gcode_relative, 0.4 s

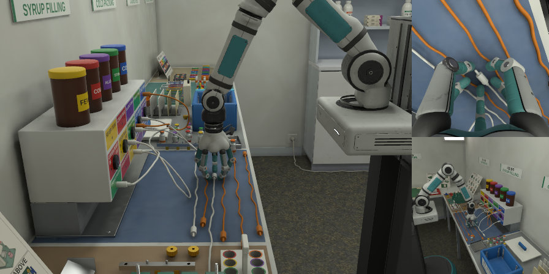R 497 -55 818, 0 -3 -100, 3 100 -3, 45, tips 0 -30 147, 29 -9 147, 18 25 147, -18 25 146, -29 -9 146. Base. Camera 496 1192 1375, 2 -94 -33, -100 -2 -2

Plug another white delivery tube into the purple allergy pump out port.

G91 G1 X-0.6 Y0.5 Z34.6 A0.0 B0.0 C0.0 S41.9
M100 (thumb) 0.0 2.1 0.0
M100 (index) -2.2 0.0 0.0
M100 (middle) -1.9 -2.5 -0.1
M100 (ring) 0.2 -1.5 -0.1
M100 (little) 1.7 0.5 -0.2
